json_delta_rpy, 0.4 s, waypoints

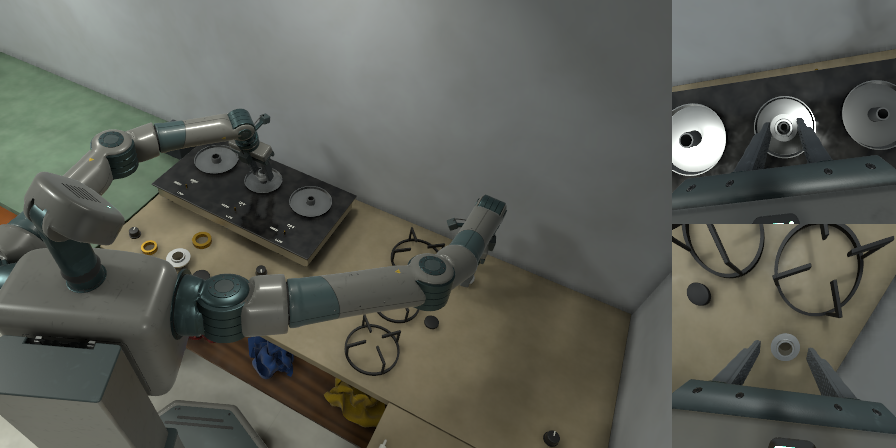R 478 -837 915, 0 0 -100, 99 -17 0, 86. L 751 -184 986, 28 -13 -95, -43 -90 0, 47. Base. Camera -449 -463 2116, 66 2 -75, 7 -100 4

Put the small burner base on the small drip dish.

{"right": {"position": {"x": -0.1, "y": 0.3, "z": 0.2}}, "left": {"position": {"x": -0.1, "y": 1.0, "z": -15.8}, "rotation": {"roll": -0.2, "pitch": -0.2, "yaw": 0.0}, "grip": 0.29}, "base": {"forward": -0.1, "left": 0.1, "turn_left": 0.0}}
